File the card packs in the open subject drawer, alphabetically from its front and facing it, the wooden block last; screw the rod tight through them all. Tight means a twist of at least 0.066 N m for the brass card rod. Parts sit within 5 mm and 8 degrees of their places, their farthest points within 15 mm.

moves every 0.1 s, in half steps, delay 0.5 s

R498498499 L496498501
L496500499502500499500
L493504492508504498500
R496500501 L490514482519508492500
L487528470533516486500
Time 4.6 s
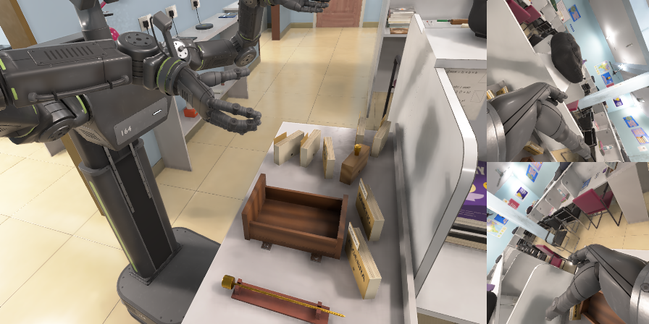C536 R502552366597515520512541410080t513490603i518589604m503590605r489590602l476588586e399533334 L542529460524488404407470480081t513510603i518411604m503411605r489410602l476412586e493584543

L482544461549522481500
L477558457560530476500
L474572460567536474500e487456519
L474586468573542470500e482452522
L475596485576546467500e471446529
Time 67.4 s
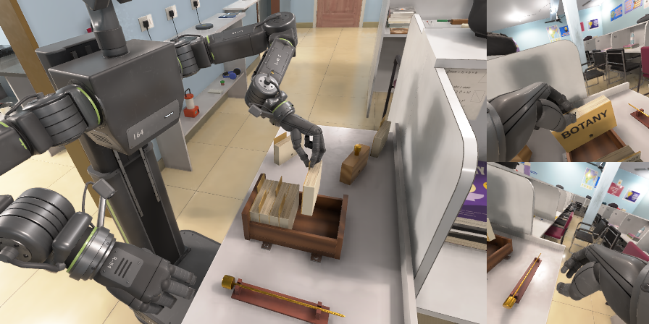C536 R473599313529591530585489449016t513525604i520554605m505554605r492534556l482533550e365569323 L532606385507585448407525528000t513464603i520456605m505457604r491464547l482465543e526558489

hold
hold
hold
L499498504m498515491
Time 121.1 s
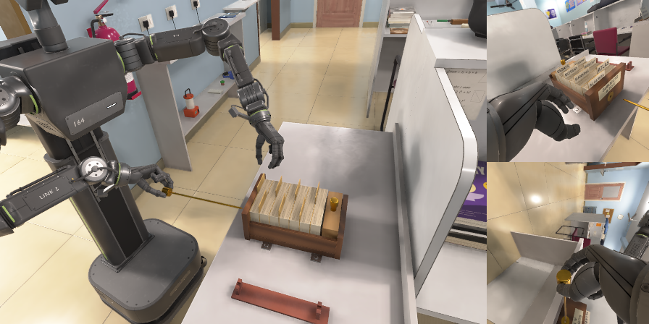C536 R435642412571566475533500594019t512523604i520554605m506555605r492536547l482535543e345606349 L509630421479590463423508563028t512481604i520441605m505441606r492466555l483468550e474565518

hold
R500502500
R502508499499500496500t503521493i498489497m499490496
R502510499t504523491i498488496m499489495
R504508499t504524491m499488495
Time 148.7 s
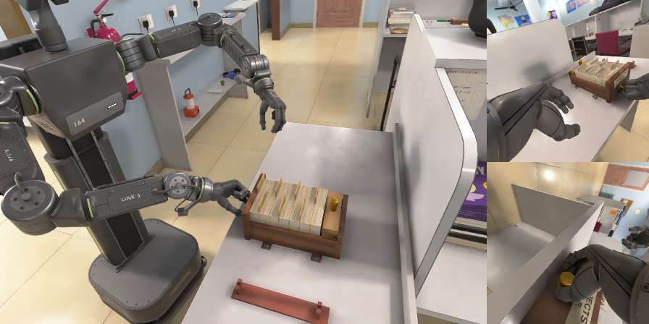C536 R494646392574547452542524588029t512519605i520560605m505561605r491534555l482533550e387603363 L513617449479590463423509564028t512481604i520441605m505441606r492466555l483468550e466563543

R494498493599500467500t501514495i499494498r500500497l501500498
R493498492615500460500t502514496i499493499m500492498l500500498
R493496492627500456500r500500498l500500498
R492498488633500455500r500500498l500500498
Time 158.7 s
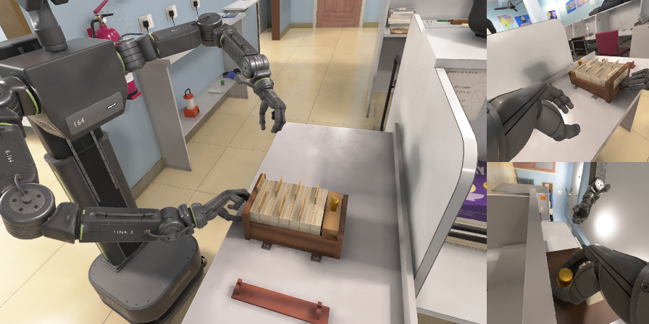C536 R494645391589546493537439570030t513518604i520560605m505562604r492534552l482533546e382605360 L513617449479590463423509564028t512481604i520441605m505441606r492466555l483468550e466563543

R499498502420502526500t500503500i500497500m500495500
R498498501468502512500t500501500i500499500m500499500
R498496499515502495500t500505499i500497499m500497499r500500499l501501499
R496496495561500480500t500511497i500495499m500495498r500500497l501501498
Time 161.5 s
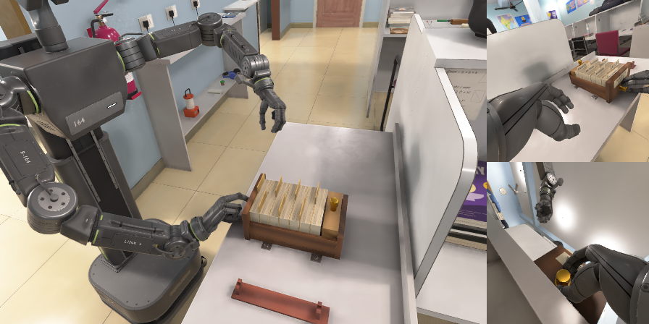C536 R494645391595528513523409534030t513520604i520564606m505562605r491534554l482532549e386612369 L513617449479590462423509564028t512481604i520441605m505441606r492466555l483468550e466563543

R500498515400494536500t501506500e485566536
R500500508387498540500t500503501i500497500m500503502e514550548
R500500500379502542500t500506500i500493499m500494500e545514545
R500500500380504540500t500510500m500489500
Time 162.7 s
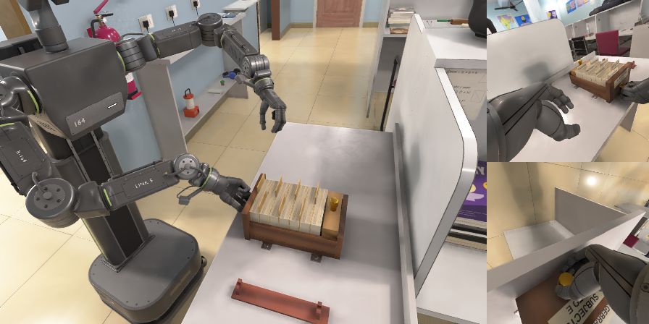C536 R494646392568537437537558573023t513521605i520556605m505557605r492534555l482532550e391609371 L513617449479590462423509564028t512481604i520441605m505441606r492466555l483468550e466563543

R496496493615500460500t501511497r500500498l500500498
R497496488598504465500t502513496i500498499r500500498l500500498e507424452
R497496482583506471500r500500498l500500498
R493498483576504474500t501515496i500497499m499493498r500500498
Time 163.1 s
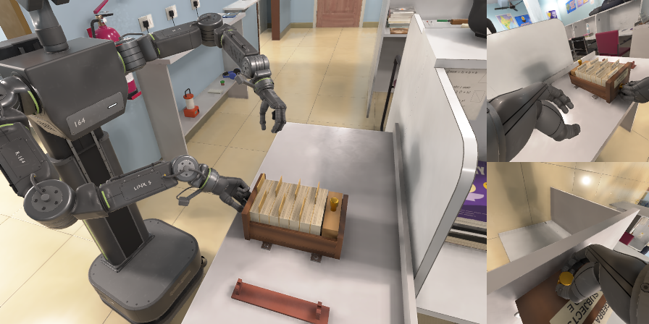C536 R494646392571543444540541582020t513522604i519553604m505556605r492534554l482532549e388611369 L513617449479590463423509564028t512481604i520441605m505441606r492466555l483468550e466563543

R494500485585500471500t500513497i499496499m499491497r500500498l500501498
R494502487595500468500t500509498i499496499m499492498
R494504487591500469500t500502499i500498499m500497499r500500501l500500501
R495504489572500475500t499500500i500499500m500499500
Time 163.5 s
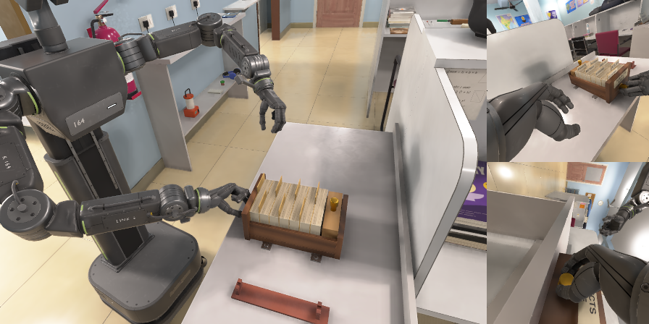C536 R494646393582552478541473587018t513522604i519551604m506554605r492534551l482533546e381608361 L513617449479590463423509564028t512481604i520441605m505441606r492466555l483468550e466563543

R495502491526500490500t499499500i500500499m500500499
R496500495479500508500t499498500i499500500m500501500e500480485
R498498499436502523500t499498500i499500500
R499496502411502530500t499495500i499503500m500504500
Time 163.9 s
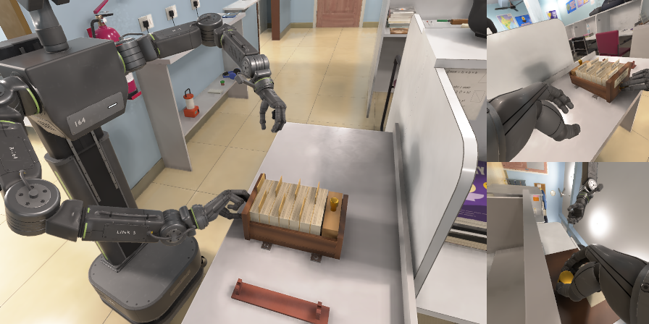C536 R494645392591542501533428561018t515524604i520553604m506557605r492533549l482534544e385605362 L513617450479590462423509563028t512481604i520441605m505441606r492466555l483468550e466563543

R499496504409500531500t499494500i500506500m499506500r500500502l500500501
R502498506421498528500t499495500i500506500m499506500r500500503
R501498510430498525500t499497500m499506501l500500501
R500498513434498524500t499498500r499501503l500500501
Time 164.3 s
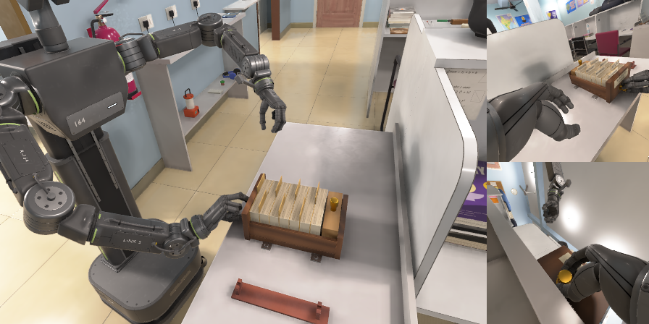C536 R494645392594533510526413542022t515522604i521556605m506559605r492533550l482533545e386610367 L513617449479590462423509564028t512481604i520441605m505441606r492466555l483468550e466563543

R500500513421496530500m499506502r500500502l500500501e483586549
R498502507400498536500t500500501r500500502l500500503e511560553
R500502500386502538500t500505500i500494500m500494500r500500501
R499500498384504536500t500505500i500490500m501488500
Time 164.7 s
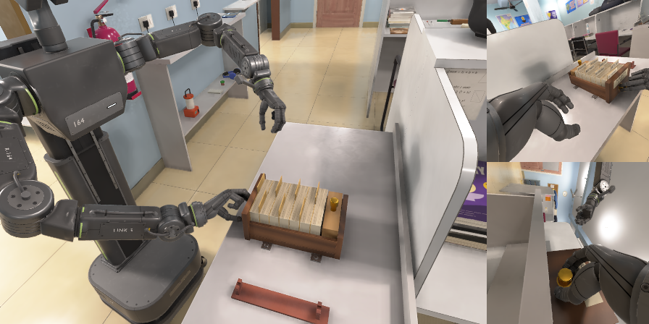C536 R494645391588547491538444574031t514517604i520561605m506562604r492533551l482533546e383603360 L513617449479590463423509564028t512481604i520441605m505441606r492466555l483468550e466563543

R500498500395504533500t500505500i500496500
R501498502412504528500t500504500i500496500m500495500
R498498501453502516500t500499500i500499500m499500500
R498496499500502500500t499504499i499497500m500498499
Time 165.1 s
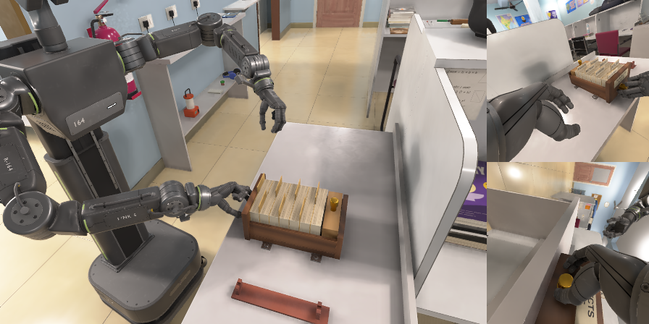C536 R494646393579552468541495591038t513515604i520564605m504567605r492534555l482533548e380614365 L513617449479590463423509564028t512481604i520441605m505441606r492466555l483468550e466563543

R497496497547500484500t500510497i499496499m500495498r500500498l500500498
R496494495581500472500t500514496i499494498m500493497l501500498
R494494493606500464500t501510498i500497499m500494498r500500497
R494494493621498458500t501510498m499493498l501501498
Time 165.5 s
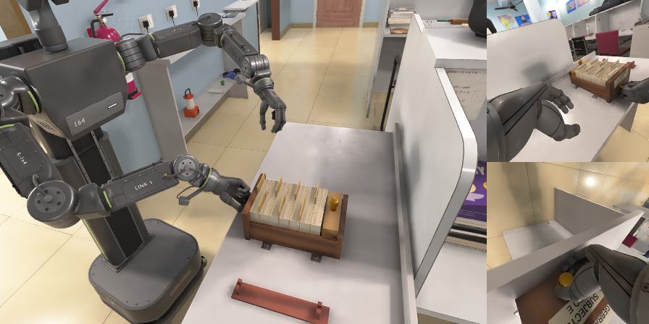C536 R494646392569537437537557574023t513520605i520557605m505556605r492534555l482533550e390611372 L513617449479590463423509564028t512481604i520441605m505441606r492466555l483468550e466563543

R494494495615500460500t502511497i500498499r500500498e468462447
R497496488598504465500t504515496i500496499m499492497r500500498l500500498
R495498485581504472500r500500498l500500498
R495500483570504475500t506516496m500493498r500500498
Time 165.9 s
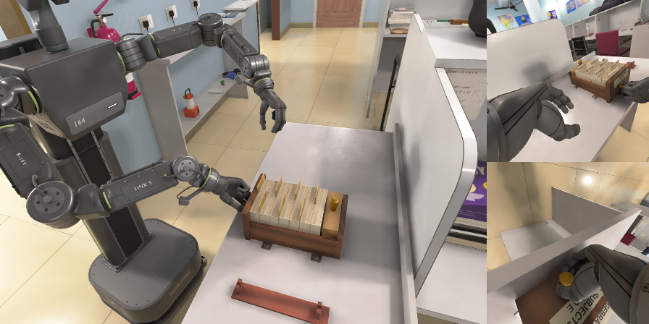C536 R494646392570543443540543581019t513522604i519553604m505556605r492534554l482533548e387613370 L513617449479590463423509564028t512481604i520441605m505441606r492466555l483468550e466563543

R495500485576502474500i499497499m500491497r500500498l500500498
R496502487591500469500t508511498i498495499
R496502487595498468500t505505499i499498499m499494498
R496500487585500471500t500499500i500501500m499499500r500500501l500500501
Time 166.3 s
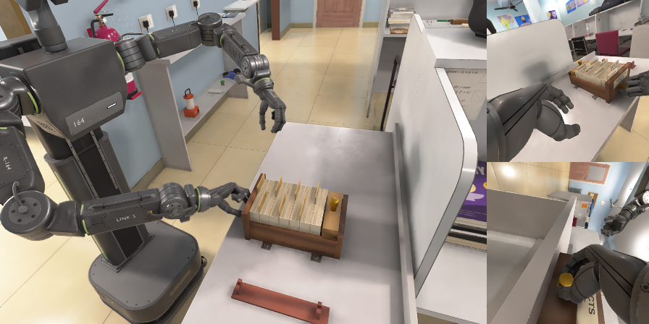C536 R494645393582552476541475588019t510521604i520551604m505554605r492534551l483534546e380609362 L513617449479590463423509564028t512481604i520441605m505441606r492466555l483468550e466563543

R496498487560500478500t498497500m499500499
R496498487534502488500t498497500i500502500m499500499
R497498490515502494500t499497500i500502500m499501500
Rt500496500i499502500m499502500
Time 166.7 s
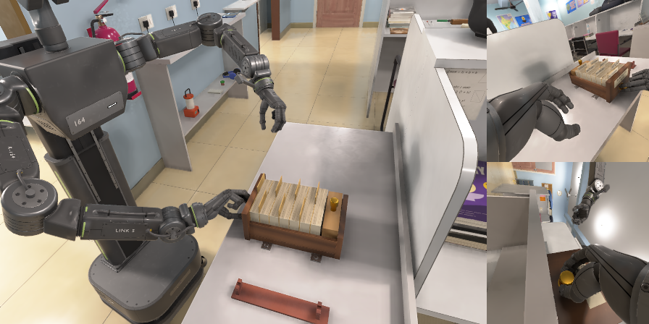C536 R494646392590544498535433566017t509525603i520552604m507558606r492534549l482534544e384604362 L513617449479590462423509563028t512481604i520441605m505441606r492466555l483468550e466563543

Rt502492501i499506500m499505500r500500502l500500501
Rt503491501i499507500m498505499r500500503l501499502
Rt504490502i499506500r500500503l501498503
Rt504489501i500502500m498504500r500501503
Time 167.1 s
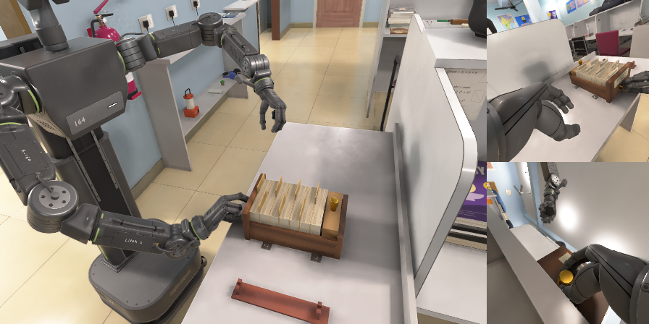C536 R494645392595530513523410536021t509523603i521554605m507560606r492534550l482534545e387612369 L513617449479590462423509564028t512481604i520441605m505441606r492466555l483468550e466563543

R498502499491500505500t504487501i500501500m499504501r500500502
R498502501470500511500t505487500m499505501l500500501e496472474
R498500501444500521500t505486500r500500501
R501500504417500529500t504487500m500505502
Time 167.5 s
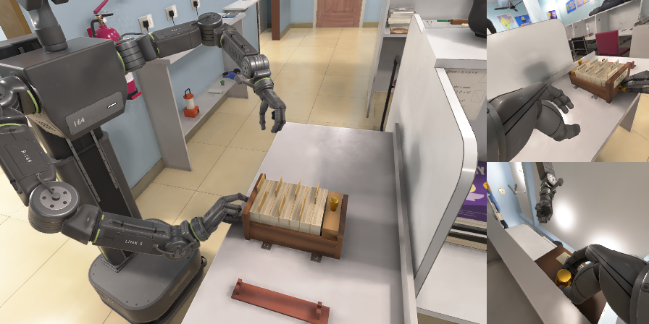C536 R494645391595527513522408532028t510521603i520561605m506562605r492533552l482533546e387612370 L513617449479590463423509564028t512481604i520441605m505441606r492466555l483468550e466563543

R501500504408500534500t502488500m500505502l500501501
R502500506415500529500t501489500
R501500504428500525500m500505503e491482484
R503500510438498523500t500496500l500500501
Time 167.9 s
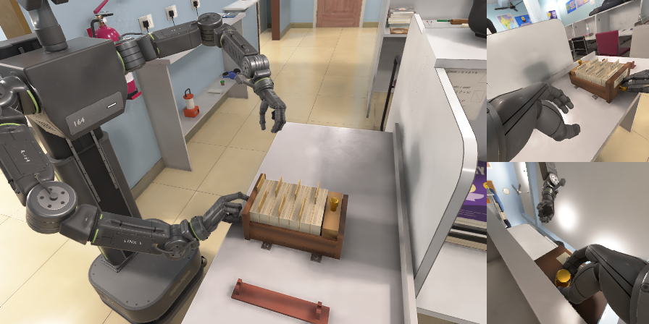C536 R494645391595530512524410537033t512518604i520564605m505563604r492534554l483532548e387611368 L513617449479590462423509564028t512481604i520441605m505441606r492466555l483468550e466563543

R503500512440496522500t498505500m501505503e474574531
R502504514421496530500t498509500e483598557
R502504506396500537500t498503500i500499500m500502502e512570561
R501502496382504539500t499505500i500493500m500492499
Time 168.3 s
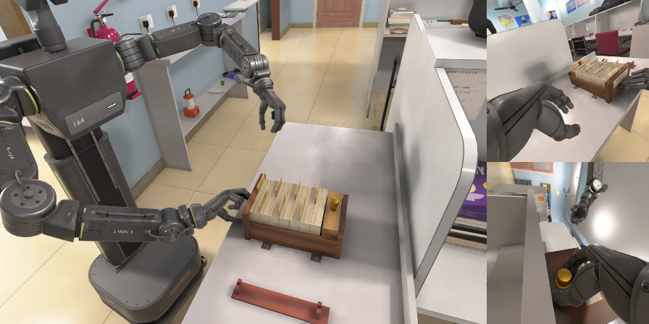C536 R494645391589545494536438569041t515510604i520564605m505564604r492534555l482532549e383603360 L513617449479590462423509564028t512481604i520441605m505441606r492466555l483468550e466563543

R500498494382506537500t499509500i500489500m500487499
R501500496395506533500t500512500i500493500m500493499
R499498498414504527500t500511500i500495500m500494500
R499498498445502518500t501504499i499497499m500496499
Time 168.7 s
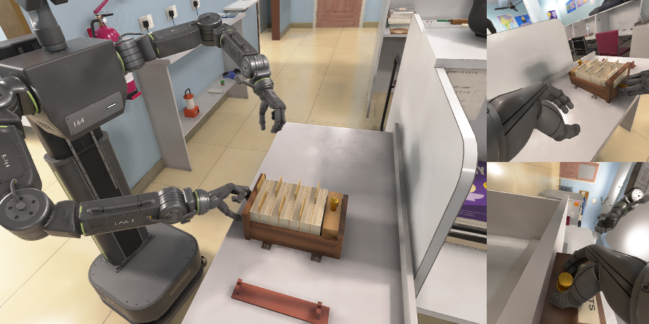C536 R494645393582552475540480589043t514509604i520564605m505565606r492534555l482533550e380611363 L513617449479590463423509564028t512481604i520441605m505441606r492466555l483468550e466563543

R499496498478502509500t501515496i499491498m499490497r499500498l500500498
R499496496508502498500t501527489i498486495m499485493
R496494495532502488500t501530487i498486494m499483492r500500497l501500498
R496494495553500480500t502531486i498486494m499481491l501500498
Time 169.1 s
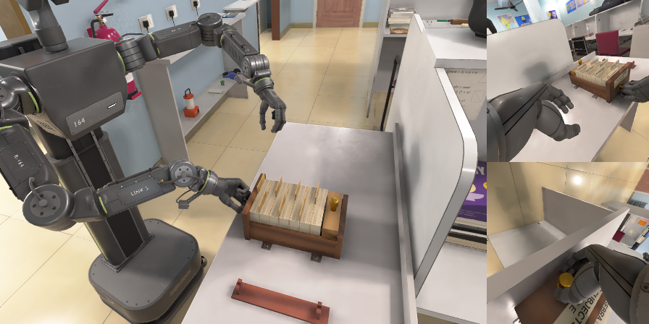C536 R494646392570541442538548579025t512518604i520555605m506556605r492534555l482533550e388613371 L513617449479590462423509564028t512481604i520441605m505441606r492466555l483468550e466563543

R496494495570500475500t502529488m498481492r500500498
R496494495581500472500t502526490i497488496m497483493r500500498l500500498
R496492493585500471500t504521493i497492498m498484494r500500498l500500498
R500490494577500471500t509518494i498495498m501484494r500500498
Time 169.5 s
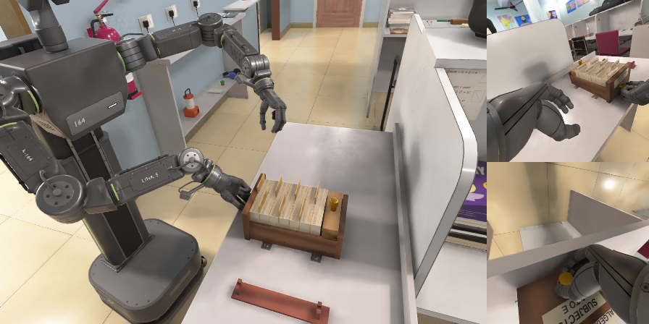C536 R494646392567533434535565568017t514522604i520550604m505554605r491534554l482533549e392611373 L513617449479590462423509564028t512481604i520441605m505441606r492466555l483468550e466563543

R500490494565502474500t511512497i499496498m500486494r500500498l500501498
R500490494545502483500t512506499i499498499m499487495r500501498
Rt510504500i500501500m498488496
Rt504503500m498489496l500501499
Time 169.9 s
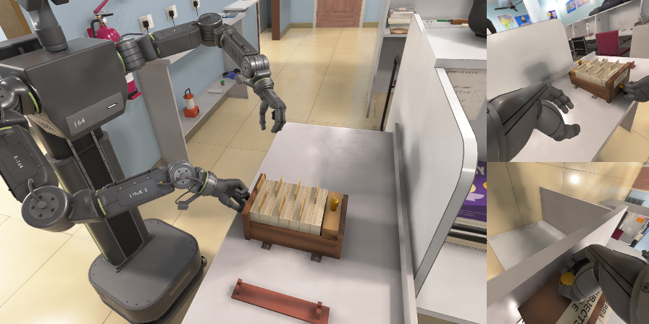C536 R494646392572547448541532586015t507524603i520547604m503556606r492534551l483533547e385614369 L513617449479590463423509564028t512481604i520441605m505441606r492466555l483468550e466563543

Rt499501500i500501500m498488495r500501499
hold
Rl500501499
Rm498493498
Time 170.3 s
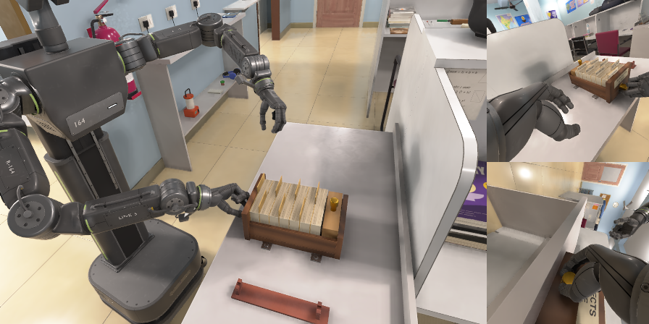C536 R494647392579553468542491590013t512526603i519546604m507557607r492534549l482533544e379616366 L513617449479590463423509564028t512481604i520441605m505441606r492466555l483468550e466563543

Rt501500500m500499500l500500501
R497486497t500499500m500501500l500499501
Rt500498500i500501500m500501500
Rt500497500i500501499m499500499
Rt500497500i499502499m499501499
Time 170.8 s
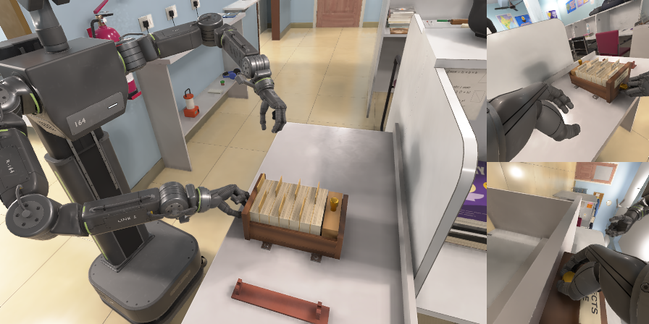C536 R494647392579553470542487590012t515527603i519547604m507557607r492535547l482535543e379616366 L513617449479590462423509564028t512481604i520441605m505441606r492466555l483468550e466563543

R495488504t499492501i500510500m499505499r500499502l500500501
R483484507t498490501i501516501m498506498r500499503l501498502
R469482513t498495501i500513501m497501498l501498503
R456486515t499493500i498512500m498503499r500500505l501499504
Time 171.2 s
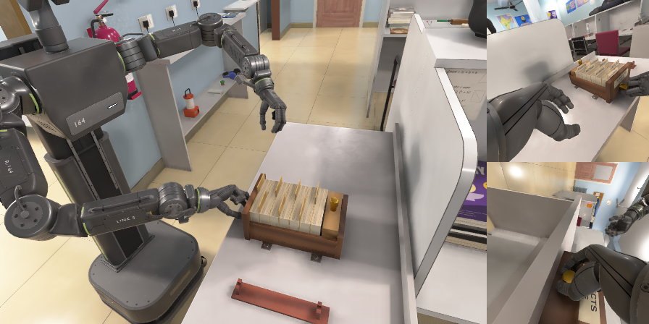C536 R494647391579553470543487590016t515527603i520549605m508560607r492535547l482534544e378616365 L513617449479590463423509564028t512481604i520441605m505441606r492466555l483468550e466563543

R453482516t499489500i499510500m499507500
R445468518t499487500i500510500m500510500l500500502
R433456522r499500502l500500501
R424442525m500504500l500500501
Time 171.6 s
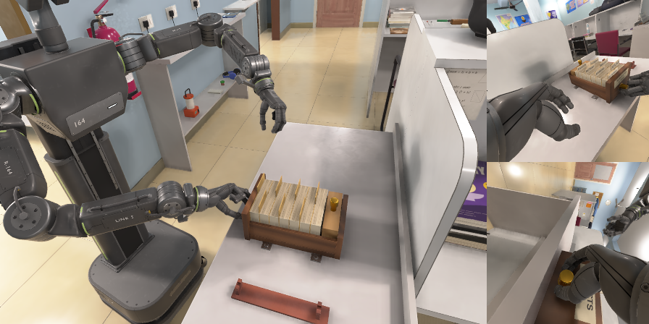C536 R493645392580552470543487589033t514518604i521562605m507566605r492534550l482533545e377616365 L513617449479590463423509564028t512481604i520441605m505441606r492466555l483468550e466563543

R424440525
R437448521r500500501
R455464516l500500501
R475480507
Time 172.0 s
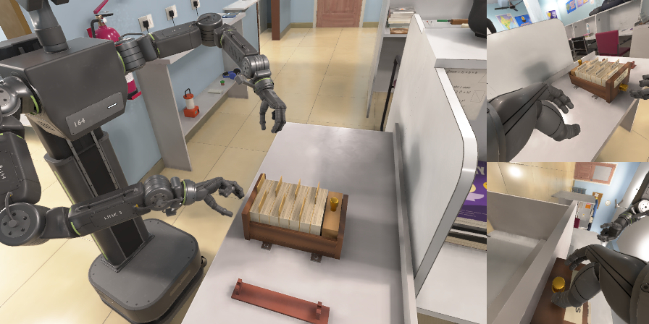C536 R484641395580552470543487589055t513506604i520574605m506573605r492534554l482532549e371620365 L513617449479590463423509564028t512481604i520441605m505441606r492466555l483468550e466563543

hold
hold
hold
hold
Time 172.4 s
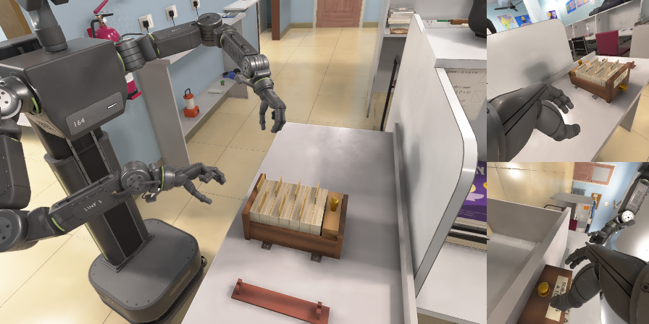C536 R472632399580552470543487589060t512503604i520576605m506576605r491534555l482532550e362622363 L513617449479590462423509564028t512481604i520441605m505441606r492466555l483468550e466563543

hold
hold
hold
hold
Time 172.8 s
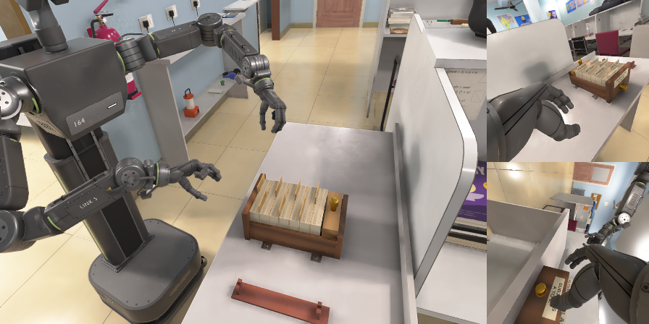C536 R471630400580552470543487589060t512503604i520576605m506576605r491534556l482532550e360622362 L513617449479590463423509564028t512481604i520441605m505441606r492466555l483468550e466563543

hold
hold
hold
hold
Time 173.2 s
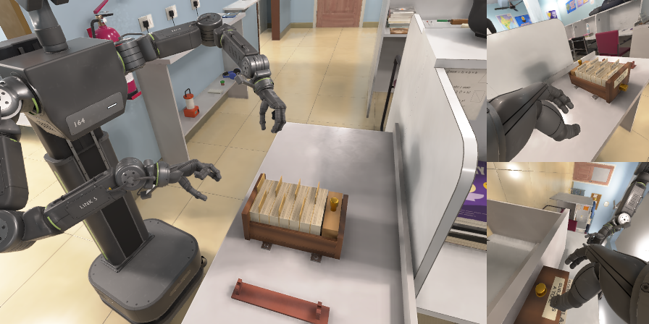C536 R471630400580552470543487589060t512503604i520576605m506576605r491534556l482532550e360622362 L513617449479590463423509564028t512481604i520441605m505441606r492466555l483468550e466563543

hold
hold
hold
hold
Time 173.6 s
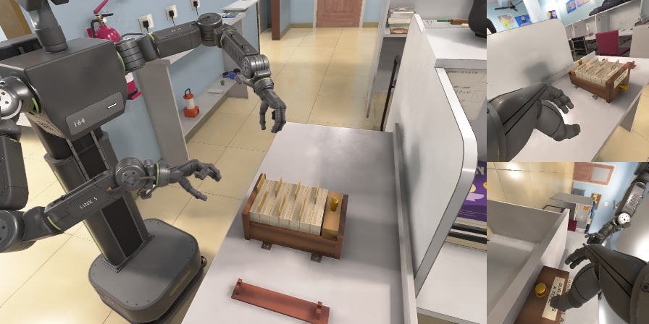C536 R471630400580552470543487589060t512503604i520576605m506576605r491534556l482532550e360622362 L513617449479590463423509564028t512481604i520441605m505441606r492466555l483468550e466563543

done
